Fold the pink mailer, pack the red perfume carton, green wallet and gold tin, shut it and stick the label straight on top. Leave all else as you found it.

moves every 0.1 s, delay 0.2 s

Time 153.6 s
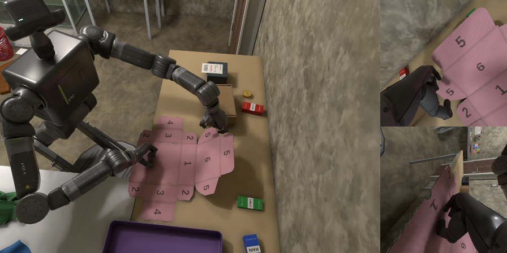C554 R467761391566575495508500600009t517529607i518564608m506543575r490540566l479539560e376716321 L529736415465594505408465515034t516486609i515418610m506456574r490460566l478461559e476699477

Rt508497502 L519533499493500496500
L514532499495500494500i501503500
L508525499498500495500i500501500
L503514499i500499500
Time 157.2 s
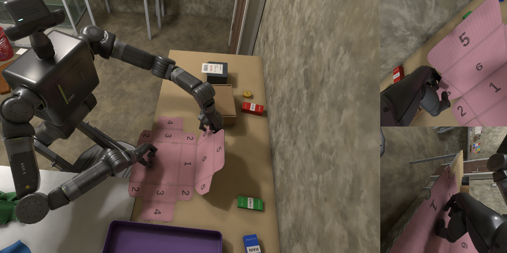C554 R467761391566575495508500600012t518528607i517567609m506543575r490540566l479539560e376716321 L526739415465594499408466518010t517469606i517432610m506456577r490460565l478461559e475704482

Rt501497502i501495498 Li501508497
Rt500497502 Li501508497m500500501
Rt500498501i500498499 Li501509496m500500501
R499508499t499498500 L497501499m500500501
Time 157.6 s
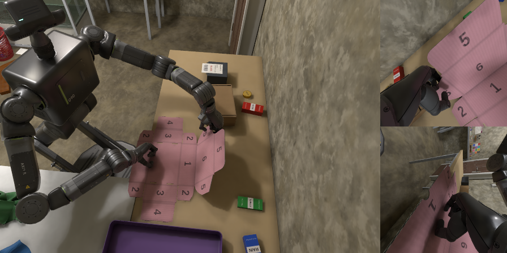C554 R467760391566575495508500600013t520527608i517566609m506543575r490540566l479539560e376716321 L526739415465594499408466518009t517469606i517433609m506456577r490460566l478461560e475704482

R499515498500500501500t499499500 L496502498i501509496m500499500
R498516498t499499500 L495502497
Rt500500501 Li501508496m500499501
Rt501502500i501497500m500500499r500500499l500500499
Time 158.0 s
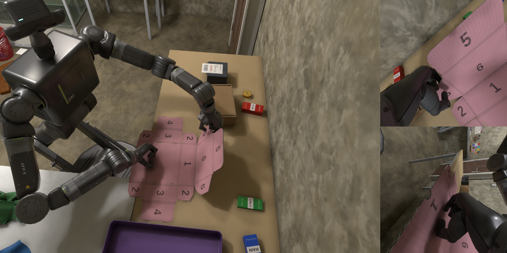C554 R468761391567574495508499600012t517527605i518565607m506543575r490540566l479539560e376717321 L526739415466594499407466518006t517468606i518436608m506457574r490460566l478461560e475704482

Rt501507499i501493499m500500497r500500497l500500497 Li501507497m500499502
Rt502510497i502489497l501500497 L498502498i501506497
R496514497i501490498m500500497r500500497 Lt500497500i500502499m500499502
Rt502505499i501493499m500500497r500500497l501501498 Lt500496500i500499500m500499501
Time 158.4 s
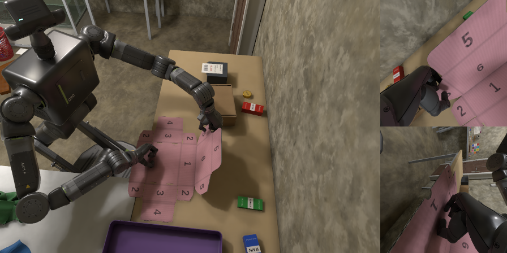C554 R468762391567574496508499600007t516531604i518564605m506543573r490540564l478539558e376717321 L526739414465594499408466518005t517468606i518439607m506457573r490460566l478461560e475704482

Rt501500501i500498501m500500497r500500497l501500498 Li500498501
Rt501497502i500500502m500500497r500500497l500500498 Lt500497500m500500501
Rt501495503i500501503m500500497r500500497l500500498
Rt500494503i499502503m500500497l500500498 Lt500498500
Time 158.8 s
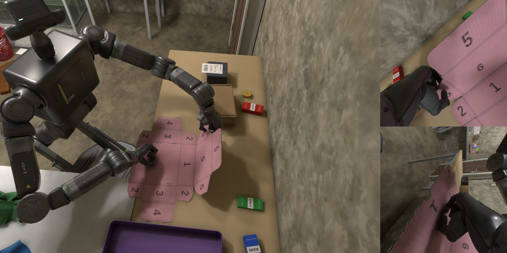C554 R468762392567574496508498600000t517538602i519560604m506543569r490540561l479540555e376717321 L525740414465594499408466518003t517465606i518437608m506456573r490460566l478461560e475705482

Ri499502503m500501498r500501499l500501499
Rt501495503i499503503m500501500r499502500l500501500
Rt501495503m500500502r499501502l500500502 Lt500499500
Rm500499504r500500503 Lt500499500
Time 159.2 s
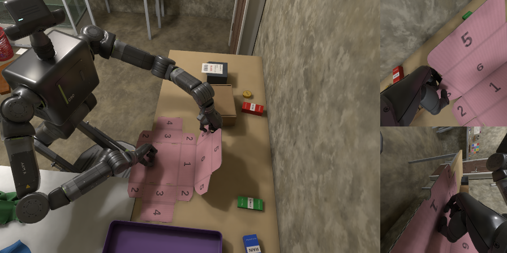C554 R468762391567575496508498600002t516535603i518561604m506544566r490540559l479540553e376717321 L525740414465594499408466518001t517463606i518437608m506456574r490460566l478461560e475705482

Rr500500503l501499503 Lt500499500
Rm500500503r500500502 Lt500499500
Ri499503504m500500502r500500502l500499502 Lt500499500
Rt501496503m500500502r500500502
Rm500500502l500500501 Lt500504500
Lt500501499i500503499m499500500
Rr500500501l501500501 Lt501497497i501506497m500500497r500499498l501499498
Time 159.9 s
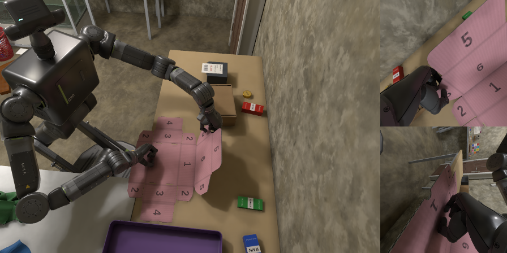C554 R468762391567574496508499600004t516534604i518562604m507543571r490541564l478539557e376717321 L525740414465594499408466518000t517461606i518437608m506456574r490460566l478461560e475705482

Lt501492495i501509495r500500497
Rm500500501 Lm500500497r500500497l501500497
Lt500496498i501506497m500500497r500500497l500500498
Li501505498m500500497r500500497l500500498
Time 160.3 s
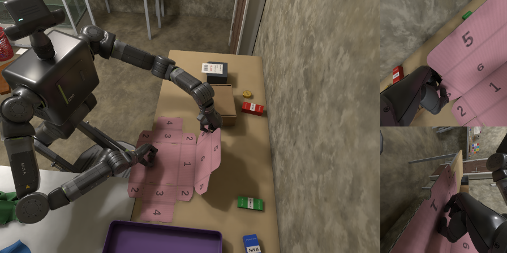C554 R468762391567574496508499600004t516534604i518562604m507543572r490541565l479539558e376717321 L525740414465594499408466518000t518458603i519442606m506456570r490460564l479460558e475705482

Lm500500497r500500497l500500498
L499499499t501497499i501506498m500500497r500500497l501499498
L496492499497500497500m500500497l500499498
L491483499494499494500t501496499i501507497r500499497l500499498
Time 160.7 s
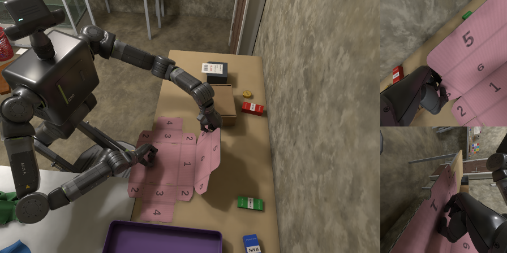C554 R468762391567574496508499600004t516534604i518562604m507543573r490541565l479539558e376717321 L525740414465594499408466518000t518458602i519442606m506456566r490460560l479460555e475705482

L480475499490498490500i501507497m500499498l500500498
L470472500489498487500t500494498l500499498
L462471501488498485500r499499499
L459475501488497485500t501494497i502507496
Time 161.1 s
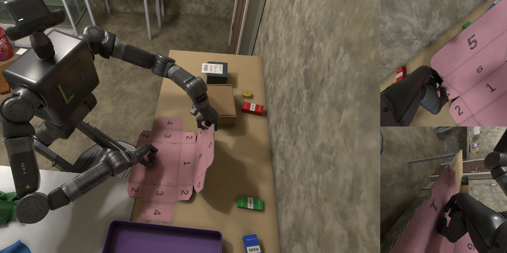C554 R468762391567575496508499600004t516534604i518562604m507543573r490541565l479539558e376717321 L521733414474596489405477519000t518458604i519443607m506456563r491459557l479459552e474707487

L456481501488497486500t501494497i502508496r499498499
L452487501488497487500
L451493501488498488500t501493496
L451498501488498489500e484519518
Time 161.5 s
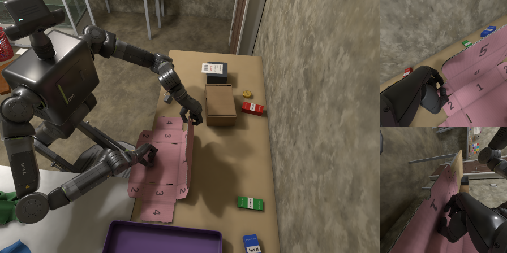C554 R468762391567574496508499600004t516534604i518562604m507543573r490541565l479539558e376717321 L505724415495596473401500517000t518458605i520443607m506455563r490458556l478458551e470715499

L450502501489498491500
L455505501490498493500
L472504500
L489502499497500499500
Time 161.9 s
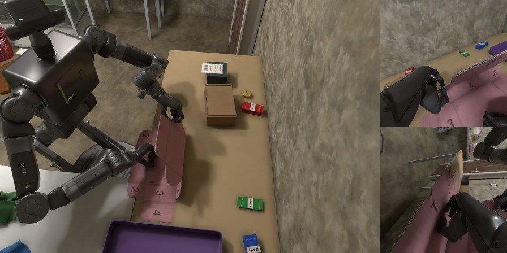C554 R468762391567574496508499600004t516533604i518562604m507543573r490541565l479539558e376717321 L487723415510590459402516512000t518460606i520443607m506455563r490457556l478458551e464722506

L499500498t501490493i500507497
hold
hold
L507499499503506502500t501496498i501503499
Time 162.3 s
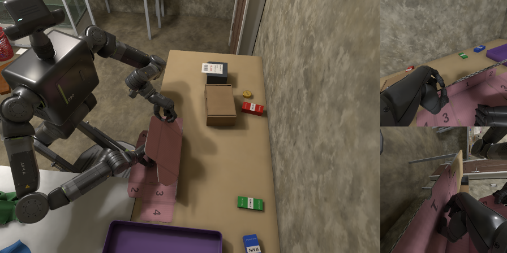C554 R468762391567574496508499600004t516533604i518562604m507543573r490541565l479539558e376717321 L482724416513588455402519510000t518460607i520443607m506455563r490457556l478458551e461726508

L517497500505512504500t501500500i501500500
L525495501506517505500t501501500i501499500
L527495501507518506500t500502500i500498500
L527496502507518505500t500503500i500498500
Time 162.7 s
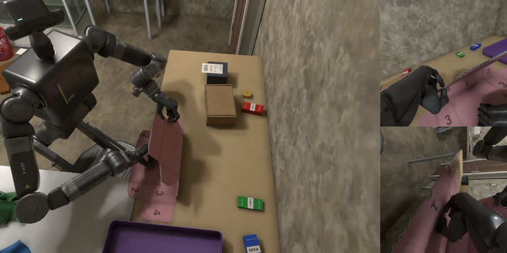C554 R468762391567574496508499600004t516533604i518562604m507543573r490541565l479539558e376717321 L484724415508590457403517518000t518460607i519442607m506455563r490457556l478458551e463724509

L527498503507519504500t500504500i500496500
L526500504506519503500t499511500i498490500m500501505r500502504l501502502
L523500504506520503500t499516500i498483500m500502507r500501504l500501503
L522502504506520502500t497516501i496477502m500502508r500502507l501502506
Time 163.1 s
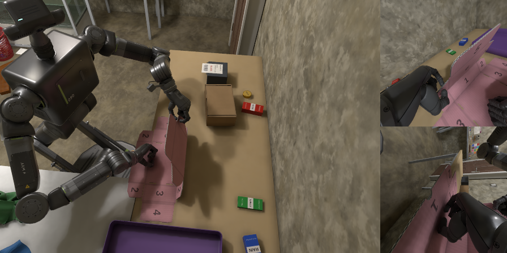C554 R468762391567574496508499600004t516533604i518562604m507543573r490541565l479539558e376717321 L495722417490594468412506546003t518464607i519438607m506455563r490457556l478458551e467716513

L521503504507520501500t498515503i495480503m500500506l500501504
L520504505506520500500i496487504r500500504l500500503
L517505505506520500500t500505501i500502501m500499503r500500502l500500502
L515505505505519500500i501508500m500499503r500500502
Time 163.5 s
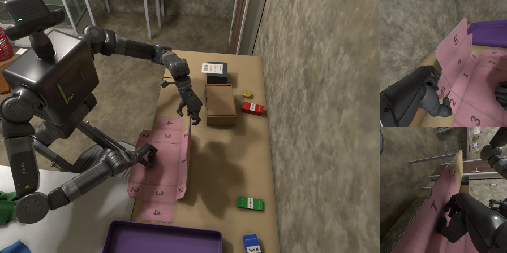C554 R468762391567574496508499600004t516533604i518562604m507543573r490541565l479539558e376717321 L503723419481596478425500566031t516482608i515415610m506457571r490460563l479461557e470710512

L512504505505519500500i501509499
L511504505505519499500r500500501l501500501
L511503505504519499500i500503499r500500501
L510504504504519499500m500501499
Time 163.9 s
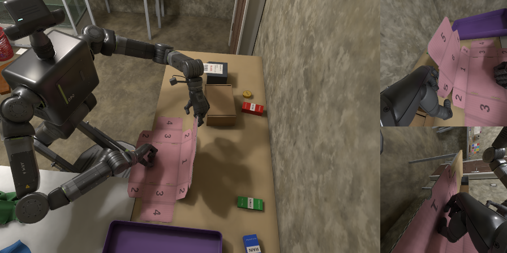C554 R468762391567574496508499600004t516533604i518562604m507543573r490541565l479539558e376717321 L509725422476597493448494585034t516487609i515418611m506456575r490460565l478461559e473707509

L510506503504519499500i500501500
L508510501503518498500
L507513499503518498500i500499500
L506514498502518498500
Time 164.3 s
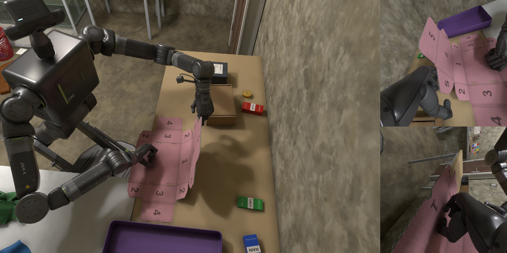C554 R468762391567574496508499600004t516533604i518562604m507543573r490541565l479539558e376717321 L513727424477597504472489595033t516487609i515420610m506457575r490460566l479461559e475704504

L506515497502518498500
L503524496501514498500
L500536494499508497500
L497544493497503497500i500501501
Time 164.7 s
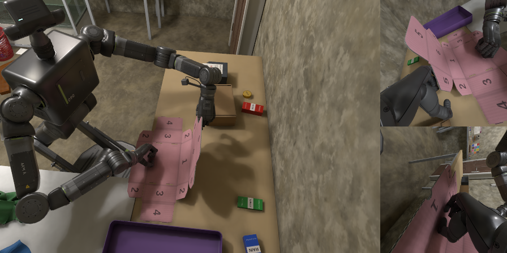C554 R468762391567574496508499600004t516533604i518562604m507543573r490541565l479539558e376717321 L516733423481598512495487599033t516487609i515419610m506457574r490460566l479461559e476702497

L495546493496502497500e491521503
L494540493
L493535494
L489515494500501499500
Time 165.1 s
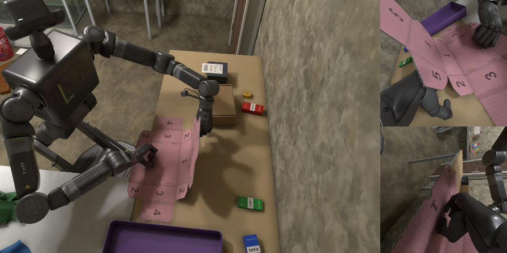C554 R468762391567575496508499600004t516533604i518562604m507543573r490541565l479539558e376717321 L515750421485598509501491600033t516487609i515420611m506457574r490460566l479461559e474709496

L485491493500502499500t499500500
L481477487500503499500
L479477479500504500500
L477484473
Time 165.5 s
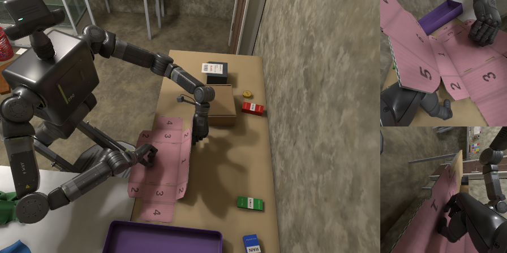C554 R468762391567575496508499600004t516533604i518562604m507543573r490541565l479539558e376717321 L510753418486599509502491600033t515487609i515420611m506457574r490460566l479461559e472713496

L476489471500502500500i500499499
L474494472500502501500t501500500
L474497474
L473500479500501502500
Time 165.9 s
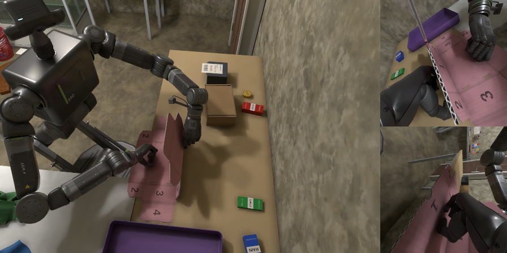C554 R468762391567575496508499600004t516533604i518562604m507543573r490541565l479539558e376717321 L502748410487599510506491599033t514487609i515421611m506457574r490460566l479461559e472712492

L472505484500501503500
R498513498499500507500 L476508489500500504500t502497499
R499512499500500514500 L484509493499500503500t502495498
R499512499500500519500 L489510495499500502500i500499501
